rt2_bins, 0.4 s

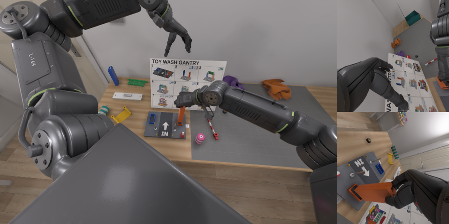R 423 182 171, 36 22 -91, -52 85 0, 17, tips 13 23 104, 19 53 105, 6 53 105, -9 35 47, -18 35 43. L 501 279 373, 0 0 -100, -82 57 0, 81, tips 13 10 103, 18 -89 104, 3 -90 105, -11 -90 102, -24 -88 86. Base. Head 36 56. Camera 111 43 619, 45 32 -83, 58 -81 0

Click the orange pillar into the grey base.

0 127 127 123 125 129 128 249 128 128 128 128 128 128 128 128 128 128 128 128 128 128 128 128 128 128 128 128 128 0 128 128 128 128 128 128 128 128 128 128 128 128 128 128 128 128 128 128 128 128
